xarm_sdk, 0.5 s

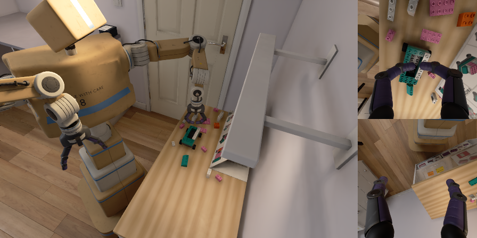R 283 -122 1043, 0 0 -100, 0 100 0, 126, tips 0 -74 146, 0 74 147. L 292 446 873, 5 3 -100, 69 72 6, 8, tips 0 13 130, 0 -12 131. Base. Camera 811 -146 1660, -53 48 -70, 63 77 5
right.set_servo_cartesian([283.0, -121.7, 1042.8, -179.8, -0.2, -180.0])
right.set_gripper_position(850)
right.move_thumb(0.0, -74.4, 146.1)
right.move_index(0.0, 73.6, 146.7)
left.set_servo_cartesian([292.3, 445.9, 872.5, 176.8, 0.9, 136.1])
left.set_gripper_position(52)
left.move_thumb(0.0, 12.7, 130.0)
left.move_index(0.0, -11.7, 130.8)
base.move(0.0, 0.0, 0.0)

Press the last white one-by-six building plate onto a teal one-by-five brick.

right.set_servo_cartesian([283.1, -121.6, 1042.8, -179.9, -0.1, -180.0])
left.set_servo_cartesian([253.4, 463.2, 878.2, 178.1, 1.0, 158.0])
left.set_gripper_position(54)
left.move_index(0.0, -12.0, 130.9)
